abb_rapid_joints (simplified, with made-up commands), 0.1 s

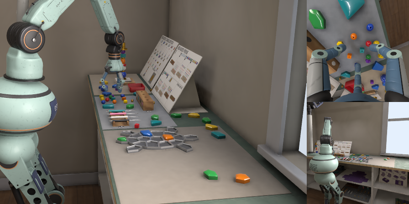R joints -37 37 112 -8 28 -81, 358 276 872, 0 -1 -100, -57 82 -1, 65, tips 0 -41 147, 35 20 146, -35 20 147. Torso joints 308. Base. Camera 278 -1790 1362, 13 96 -26, 99 -13 2
MoveAbsJ [-36.8,36.7,112.0,-7.9,27.8,-81.2], v10, fine, tool0;
g_MoveTo 65.4;
Set_thumb [0.0,-41.1,146.6];
Set_index [35.1,20.2,146.5];
Set_middle [-35.2,20.2,146.6];
Set_torso [307.9];
Set_base [0.0,0.0,0.0];

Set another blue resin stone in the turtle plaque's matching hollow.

MoveAbsJ [-43.2,39.3,107.0,-7.3,30.4,-75.5], v400, fine, tool0;
g_MoveTo 65.5;
Set_thumb [0.0,-41.4,146.6];
Set_index [35.2,20.2,146.4];
Set_middle [-35.4,20.2,146.5];
Set_base [-0.2,0.0,0.0];
